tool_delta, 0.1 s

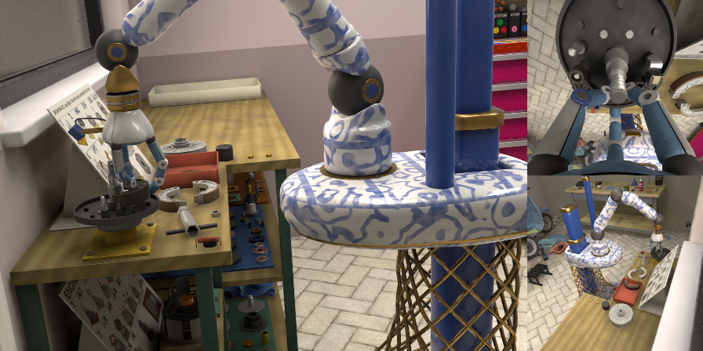R -261 319 1074, 0 100 1, 40 0 92, 8, tips 0 -2 145, 3 4 147, -25 15 145. Camera 1225, -2 28 96, 100 7 0

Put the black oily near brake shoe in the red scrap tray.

R501500490500500500515t500524483i469480470m530482482
